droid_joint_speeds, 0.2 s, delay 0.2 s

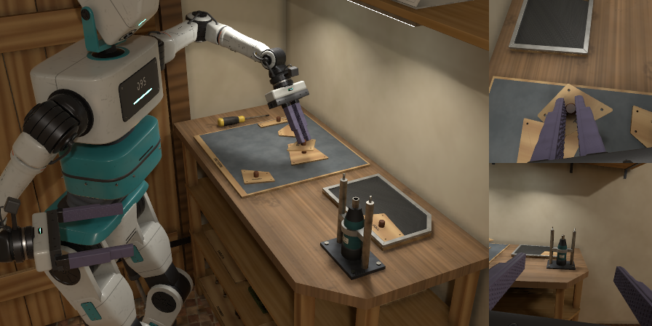R joints -39 10 72 128 -53 82 -60, 264 -365 248, 81 58 -7, 58 -81 -6, 128. L joints 85 88 -96 111 -85 48 -15, 475 371 114, 45 -31 -84, -57 -82 0, 14. Torso joints 365. Camera 802 -1203 925, -27 83 -49, 95 30 -3

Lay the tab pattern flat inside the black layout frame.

[0.00, 0.00, 0.01, 0.01, 0.00, 0.00, 0.00, 0.00, 0.21, -0.74, -0.22, -0.50, -0.45, 0.02, 1.06, 1.00, 0.000]
